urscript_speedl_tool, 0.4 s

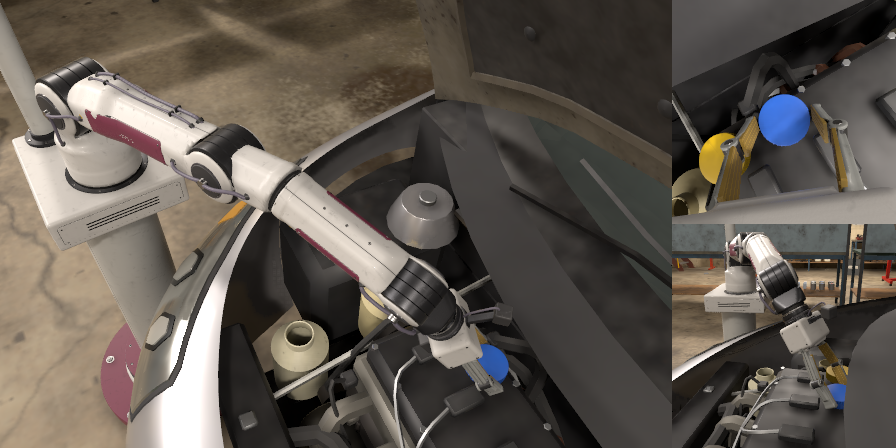R 275 822 423, 56 83 6, 10 0 -99, 79. Camera 1229, 2 75 67, 100 -3 0

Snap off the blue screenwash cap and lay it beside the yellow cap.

speedl(in_tool([0.008, -0.007, -0.105, 0.00, 0.00, 0.00]), a=5)
rq_move(107)
